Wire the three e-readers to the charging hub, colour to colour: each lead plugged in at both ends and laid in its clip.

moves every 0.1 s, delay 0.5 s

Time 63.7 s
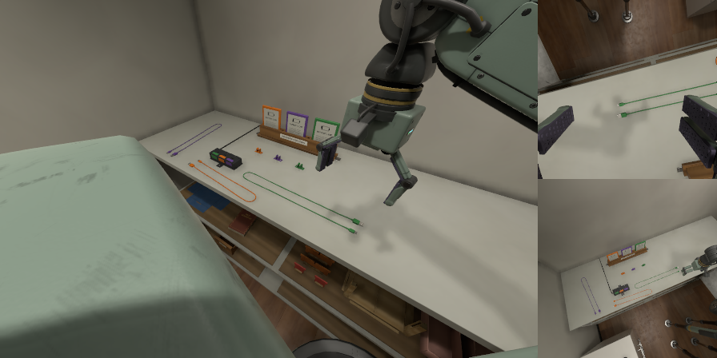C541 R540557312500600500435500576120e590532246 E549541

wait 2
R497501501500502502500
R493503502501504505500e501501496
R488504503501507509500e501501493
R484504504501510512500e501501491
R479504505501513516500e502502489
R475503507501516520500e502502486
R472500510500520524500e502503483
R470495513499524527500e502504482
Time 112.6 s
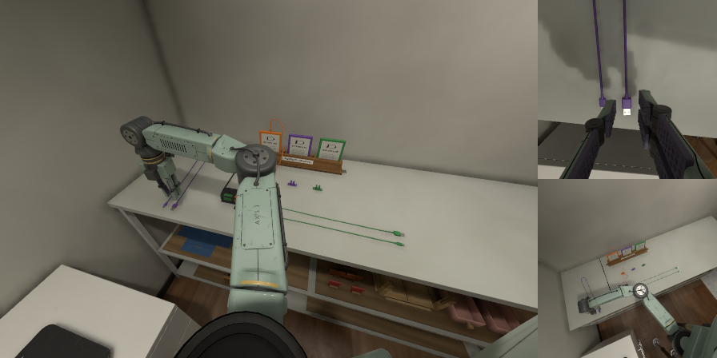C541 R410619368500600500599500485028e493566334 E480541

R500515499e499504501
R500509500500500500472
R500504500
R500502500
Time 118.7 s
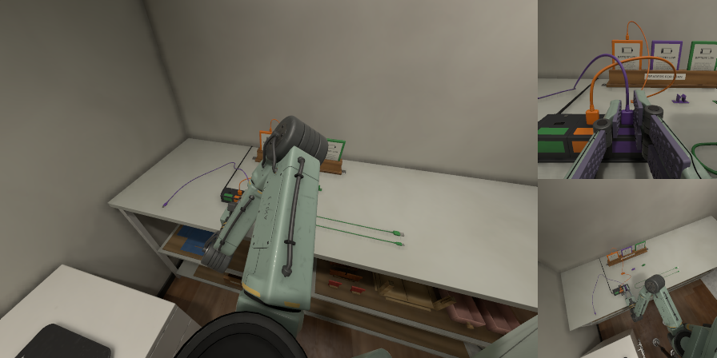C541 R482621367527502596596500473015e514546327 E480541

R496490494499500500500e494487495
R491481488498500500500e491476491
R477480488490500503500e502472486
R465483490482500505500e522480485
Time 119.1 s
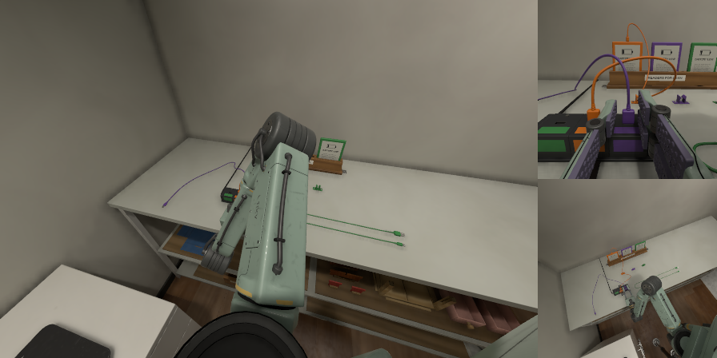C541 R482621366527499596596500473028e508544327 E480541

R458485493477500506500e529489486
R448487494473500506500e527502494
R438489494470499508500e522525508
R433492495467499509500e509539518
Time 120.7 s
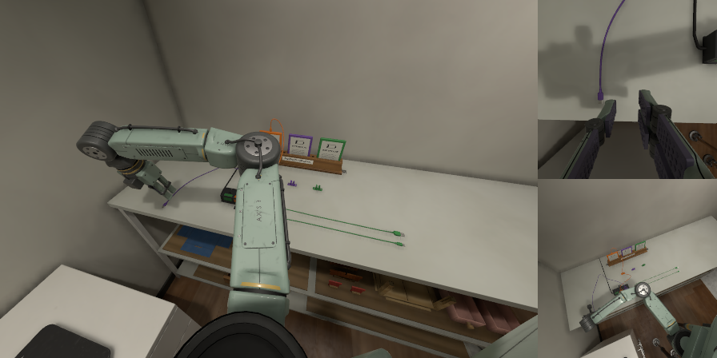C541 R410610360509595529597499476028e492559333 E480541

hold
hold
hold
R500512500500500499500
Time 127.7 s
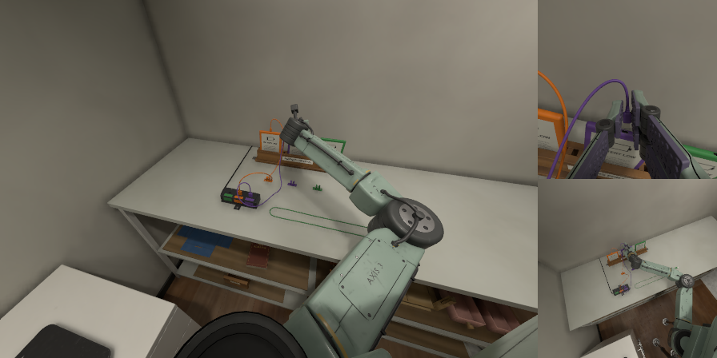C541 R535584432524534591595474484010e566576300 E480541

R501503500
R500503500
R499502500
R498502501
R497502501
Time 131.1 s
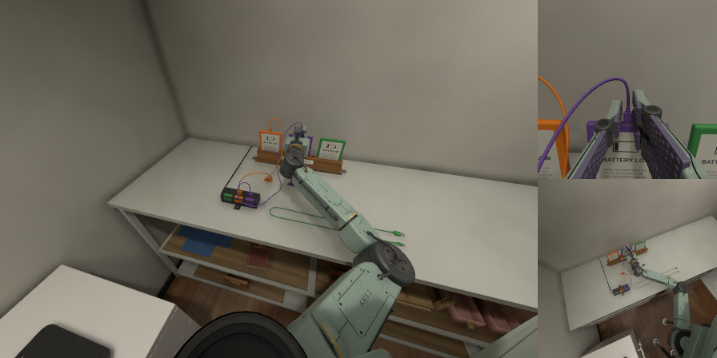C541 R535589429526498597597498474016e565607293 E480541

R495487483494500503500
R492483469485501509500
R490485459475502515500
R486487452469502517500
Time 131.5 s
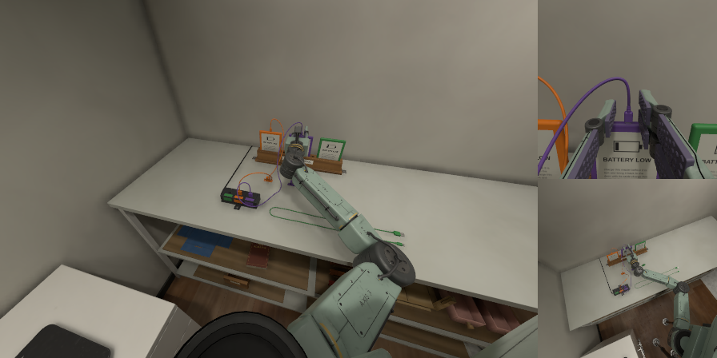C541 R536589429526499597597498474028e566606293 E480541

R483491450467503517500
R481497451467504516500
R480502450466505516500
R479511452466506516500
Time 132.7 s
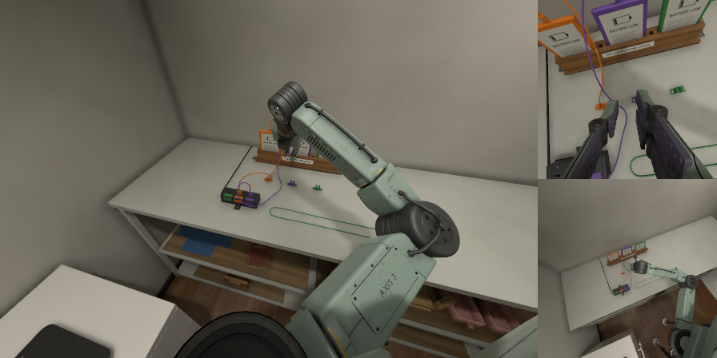C541 R519587386513585550589512455022e568572297 E480541

R499506500
hold
hold
hold
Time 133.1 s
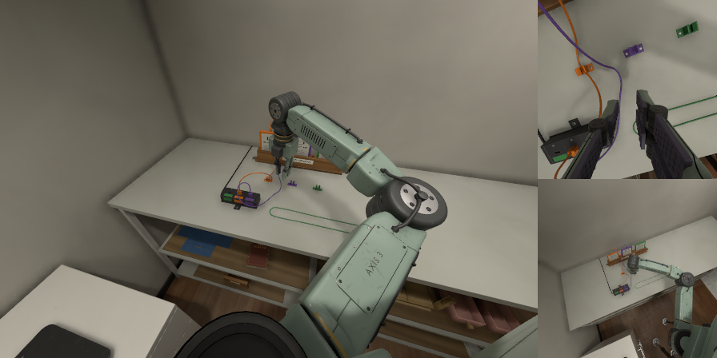C541 R513606380502600506581502441022e561565303 E480541

hold
R501500500
hold
hold
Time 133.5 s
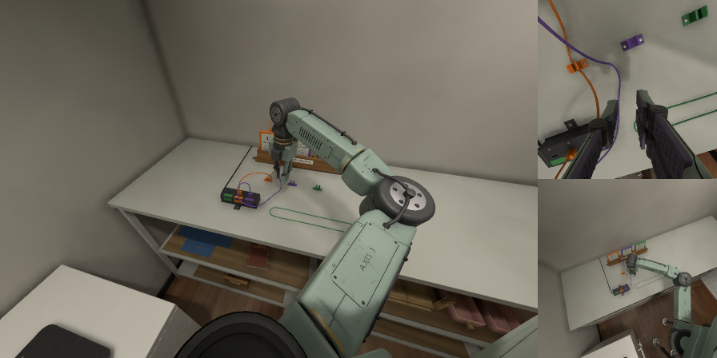C541 R513610380500600500580500440022e560567305 E480541

hold
R498512501500502500496
R495525503499504500500
R493537505499505500500
R494539505500505500500e499517503
R496534503
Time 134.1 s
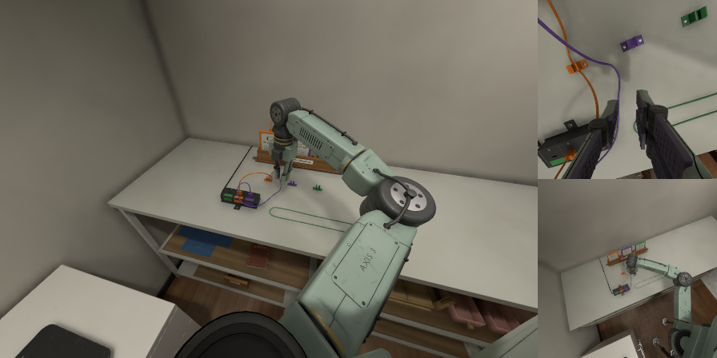C541 R513610380500600500580500440022e560567305 E480541

R498526501
R499516500500501500500
R500509500500501500482
R500504500
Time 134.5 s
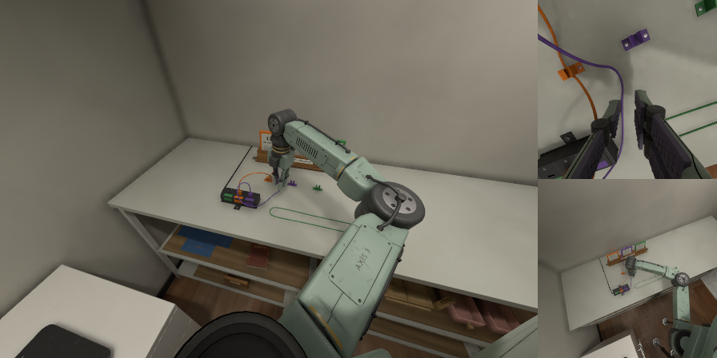C541 R511621381500600499576500435018e560572307 E480541

R501502500
hold
hold
R500500500
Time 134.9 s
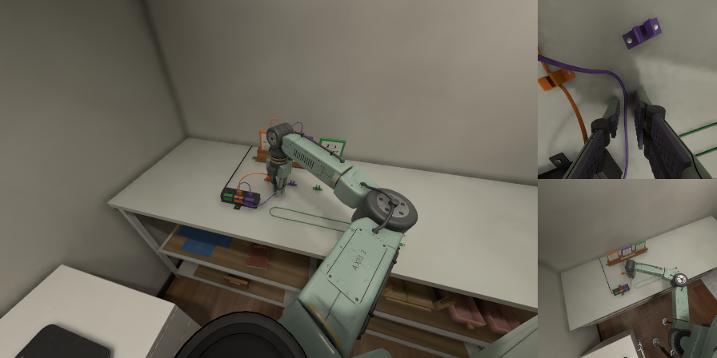C541 R510630382500600499575500433018e560577307 E480541

hold
hold
hold
R504487501500493500500
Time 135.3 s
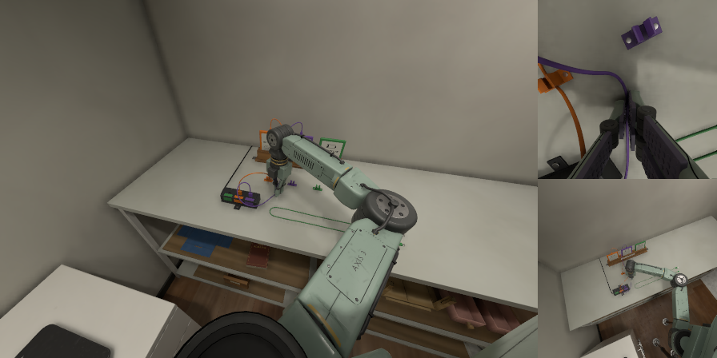C541 R510631382500600500575500433003e560578307 E480541

R510475502500485500500
R522470503500476500500e505483493
R531475504500470500500e507486491
R530489504500474500500e508495490
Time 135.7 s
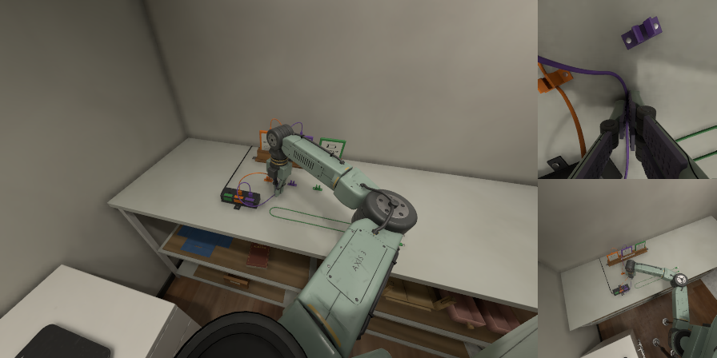C541 R510631382500600500575500433003e560578307 E480541

R523501503500483500500e506501493
R511506501500492500500
R504502501
hold
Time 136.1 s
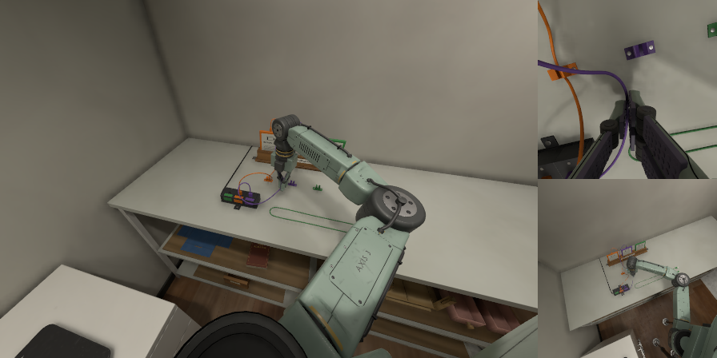C541 R516622383500600500589500454003e561574306 E480541

R500500500
R500501500500501500500
R499502502499506501500
R499502504497511501500
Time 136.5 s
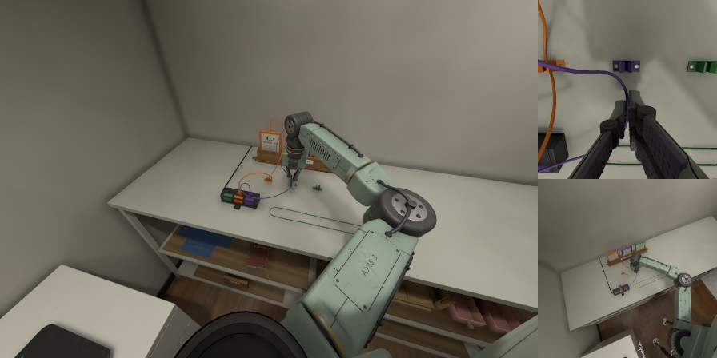C541 R524621384500600500597500474003e563573303 E480541

R499504506495516502500
R498505507495519503500
R498505507495520503500
R498504507495520503500
R499504506495518502500e492500508
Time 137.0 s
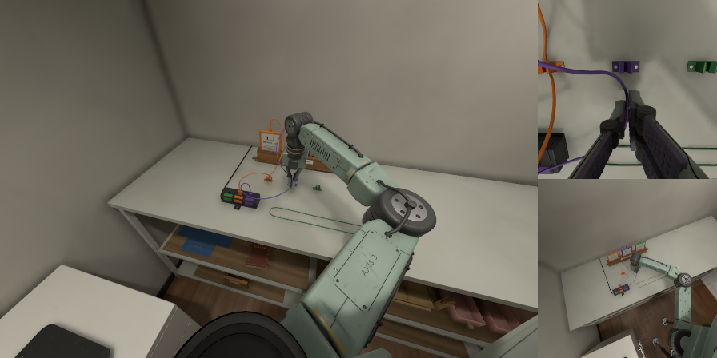C541 R524621384499600500596500471003e563573304 E480541

R499504505496514502500
R500502503498508501500
R500501501
hold
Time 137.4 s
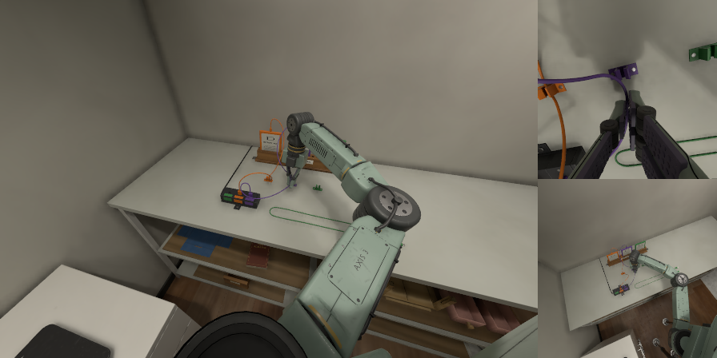C541 R524623387495600493585501448003e559575307 E480541

R499500500500500500500
hold
R500501501496501501500
R500502501493502502500
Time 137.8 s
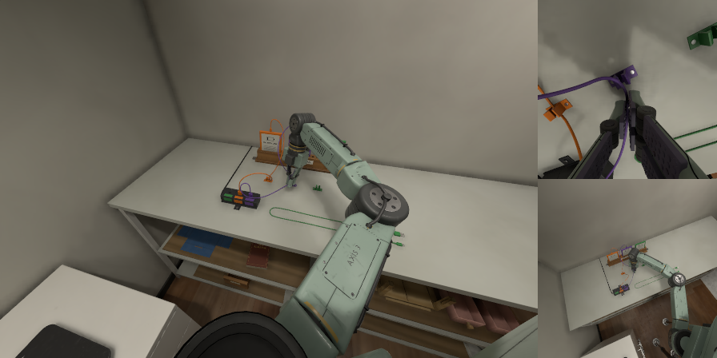C541 R523625389490599489573500432003e557576310 E480541

R499503501490503503500
R499504501490503503500
R500506501493502501500
R500509500496501500500
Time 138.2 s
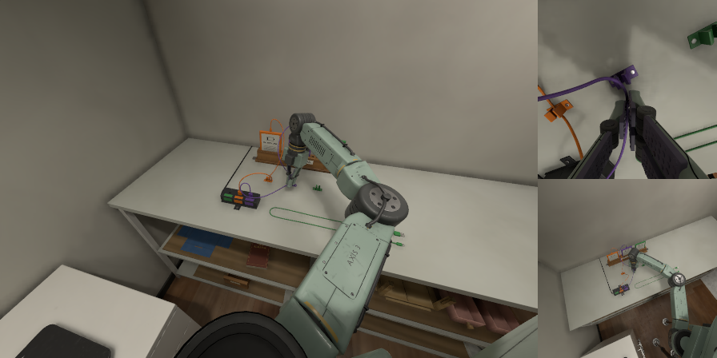C541 R523625389490599489573500431003e556576310 E480541

R500509500
R500508500
R500505500
hold
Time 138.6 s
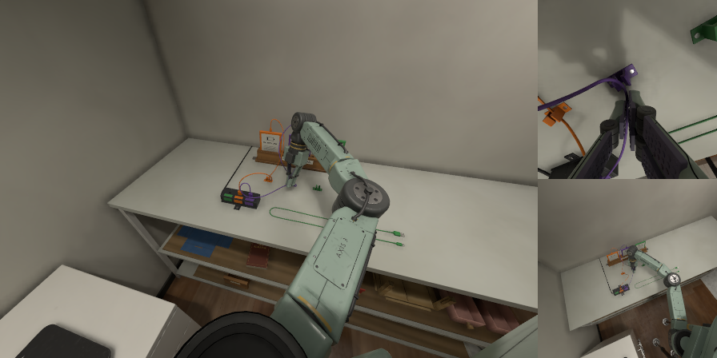C541 R523626389485596476570493429003e551577315 E480541

R499500500
R497500500
R497500501
hold
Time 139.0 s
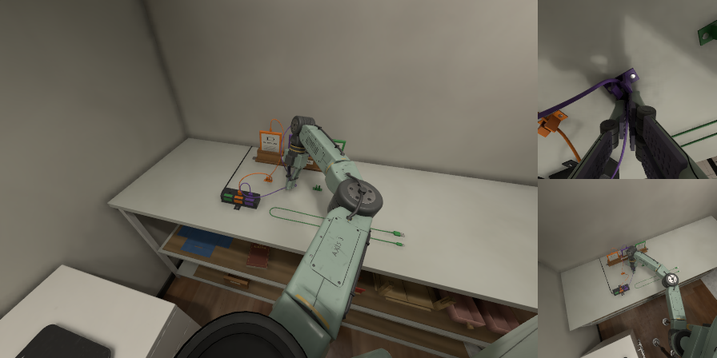C541 R523630389485595474570492429003e549579317 E480541

hold
hold
R500500500500501500525
hold
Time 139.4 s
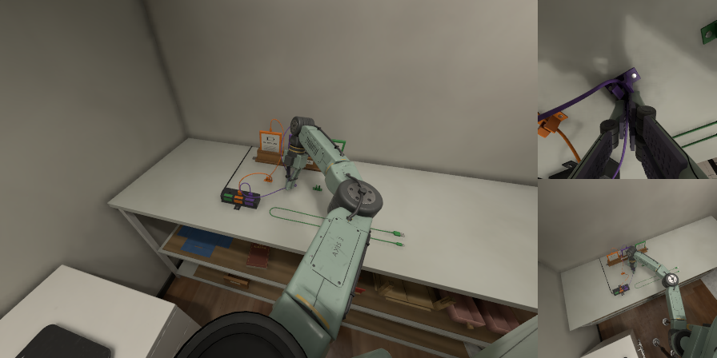C541 R522630389485595474570492429003e549579317 E480541

hold
hold
hold
hold
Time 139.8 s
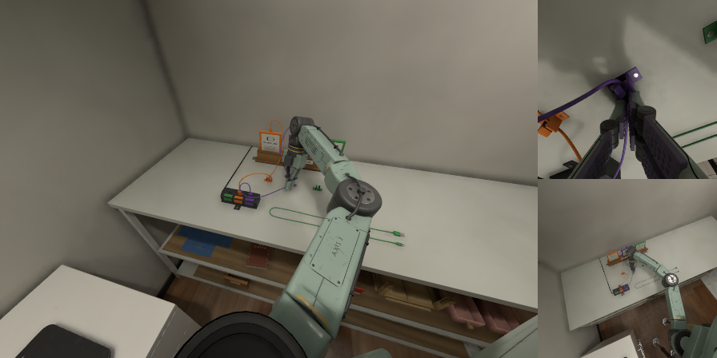C541 R522630390485595474570492429003e548579317 E480541

hold
hold
R500489498e502491497
R499477496e503479496
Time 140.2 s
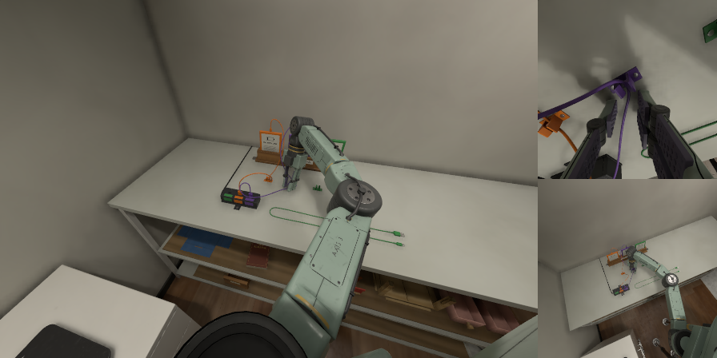C541 R522630390485595474569492428028e548579317 E480541

R499463495500502500500e502469497
R500457494500506498500e502463494
R508461490498521494500e507465489
R517468486497536490500e514471483
R527478482496544488500e520478476
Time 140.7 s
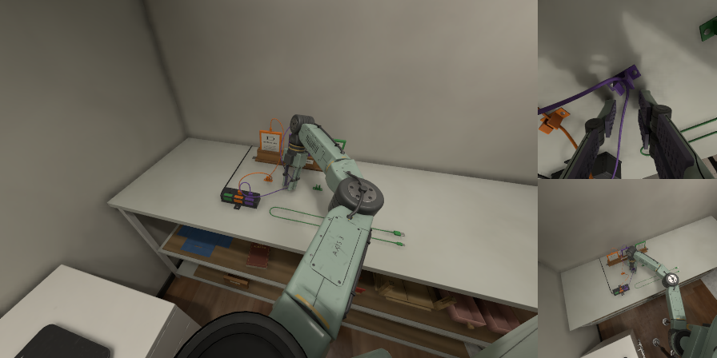C541 R522626389485595474569492428028e549577317 E480541

R532484479496546487500e523481471
R535491477496546488500e523484470
R535494477496547489500e521484469
R535498478497546490500e519486470
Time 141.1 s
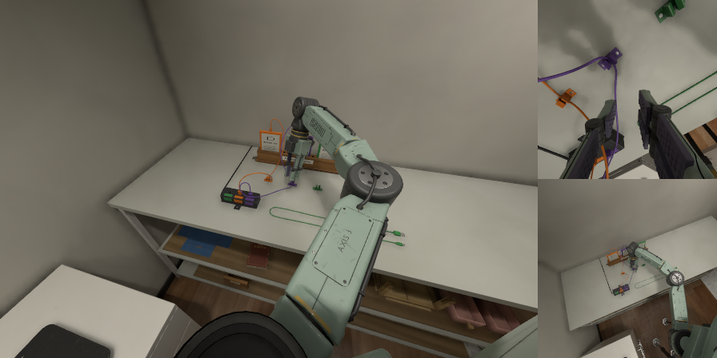C541 R524611386485596476553487416028e551564314 E480541

R536499479497547489500e518490470
R535500478497546490500
R536501478498547490500
R535502478498546491500e512488470
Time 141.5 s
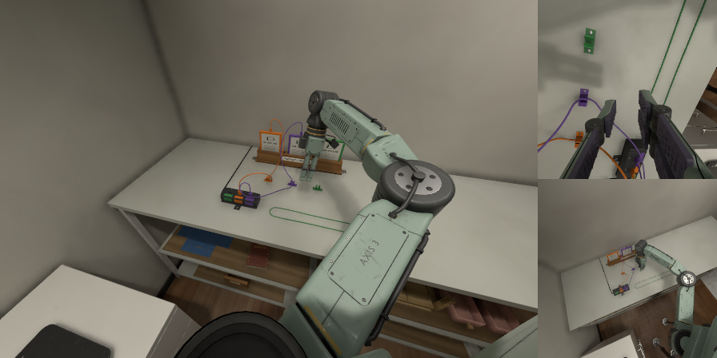C541 R537605377488597480489479403028e560555302 E480541

R536503478499547491500e510486469
R536504479499547492500e510492471
R536505478499548492500e512501472
R535505479499546493500
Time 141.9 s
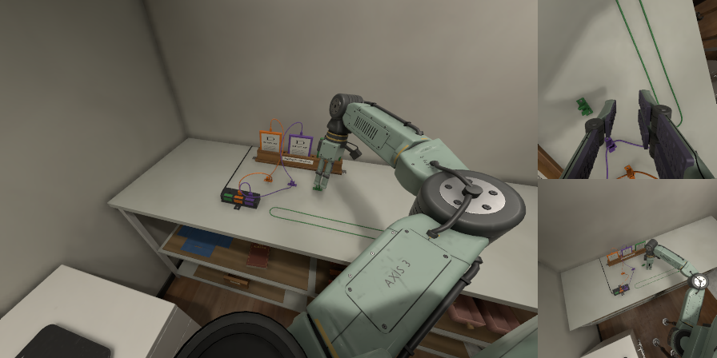C541 R551605368490598484429482432028e567551290 E480541

R535506479500547494500
R535506479500547494500e511509474
R535507478500547494500
R535509479501547495500
